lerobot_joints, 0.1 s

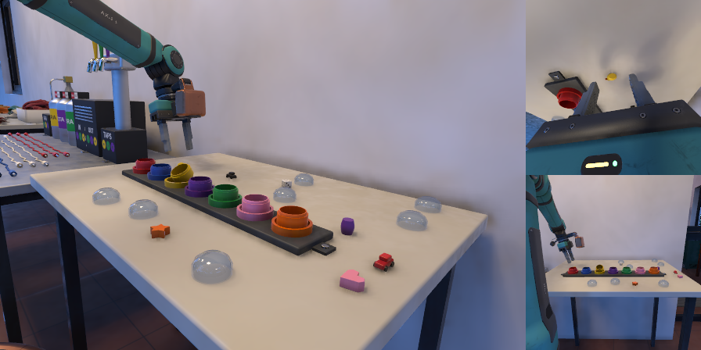R joints -2 -1 110 -16 75 110, 619 -45 56, -7 -27 -96, 97 -23 0, 55. Camera 0 -680 191, 84 50 -23, 52 -86 4
{"j1.pos": -1.6, "j2.pos": -0.5, "j3.pos": 110.2, "j4.pos": -16.4, "j5.pos": 75.3, "j6.pos": 110.0, "grip.pos": 50}

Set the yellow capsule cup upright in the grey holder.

{"j1.pos": 2.7, "j2.pos": -1.7, "j3.pos": 110.3, "j4.pos": -5.6, "j5.pos": 72.6, "j6.pos": 102.6, "grip.pos": 50}
